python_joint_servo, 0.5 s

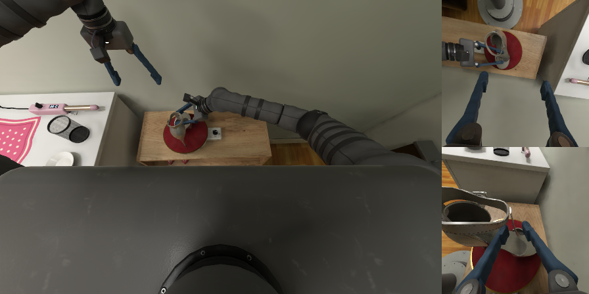R joints 48 14 -79 86 88 -42 140, 462 201 170, 3 82 -58, 96 14 24, 32. L joints 89 58 -80 114 135 -122 100, 469 280 398, 0 0 -100, -3 100 0, 124. Camera 76 0 780, 36 0 -93, 0 -100 0
right.servo_j([0.839, 0.250, -1.382, 1.496, 1.531, -0.727, 2.438])
right.gripper.move(0.032)
left.servo_j([1.546, 1.012, -1.390, 1.990, 2.361, -2.135, 1.753])
left.gripper.move(0.124)

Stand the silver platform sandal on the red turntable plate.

right.servo_j([0.908, 0.281, -1.319, 1.419, 1.974, -0.994, 2.085])
